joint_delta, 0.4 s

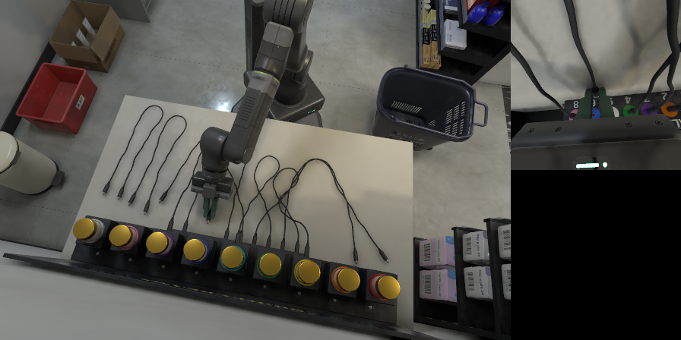R joints 51 32 81 18 24 -23, 440 -522 17, 54 -46 -71, 66 75 1, 10. Torso joints 255. Base. Camera 662 -495 882, -30 17 -94, 47 88 1

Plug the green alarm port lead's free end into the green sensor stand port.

R504445506478548523490 B500500500
